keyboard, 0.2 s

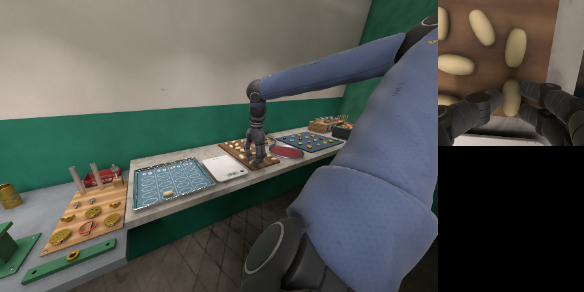R 180 366 691, 0 100 0, 49 0 -87, 19, tips 0 -21 177, 15 19 179, -15 20 178. Base. Head -56 22. Camera 406, 0 38 92, 100 0 0

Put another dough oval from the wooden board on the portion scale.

> x5 thumb 0 -2 0 index 0 1 0 middle 0 -5 0
